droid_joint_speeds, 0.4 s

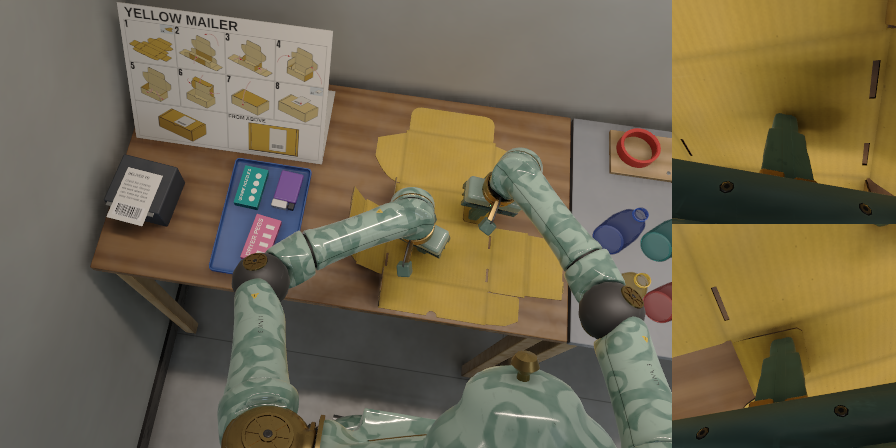R joints 71 2 -69 38 92 -91 60, 598 -58 21, 0 14 -99, 2 99 14, 0. L joints 64 19 -77 80 87 -85 60, 509 41 16, 7 -23 -97, 39 90 -18, 0. Torso joints 321. Base. Camera 86 169 1179, 36 5 -93, 16 -99 1

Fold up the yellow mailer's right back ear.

[-0.03, 0.55, 0.03, 0.83, 0.26, -0.22, 0.31, 1.00, 0.00, 0.01, 0.00, 0.02, 0.00, 0.00, 0.01, 1.00, -0.001, 0.000, 0.000, 0.000]
